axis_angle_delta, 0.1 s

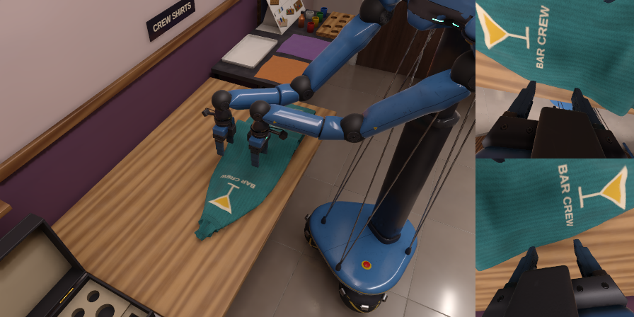R 656 -240 155, 0 0 -100, 73 68 0, 70. L 553 -130 154, 0 0 -100, -73 -68 0, 70. Base. Camera 953 796 1144, -23 -67 -70, -94 35 -3

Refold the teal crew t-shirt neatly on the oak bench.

right position: -0.1 -0.1 -0.8
left position: 0.0 0.0 -0.8
base: 0.0 0.0 0.0
